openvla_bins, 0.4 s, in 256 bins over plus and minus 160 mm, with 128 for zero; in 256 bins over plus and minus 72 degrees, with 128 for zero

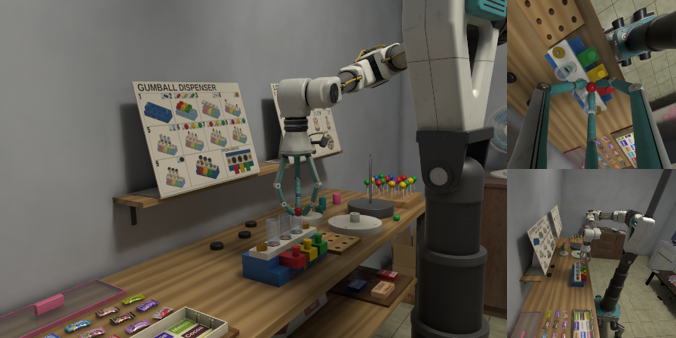R 113 106 1072, 4 99 17, -11 17 -98, 18, tips 0 -16 199, 13 8 198, -13 8 198. Base. Camera 1235, -4 -99 -16

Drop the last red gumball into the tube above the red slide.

91 130 114 128 128 128 5 128 128 128 128 128 128 128 128 128 128 128 128
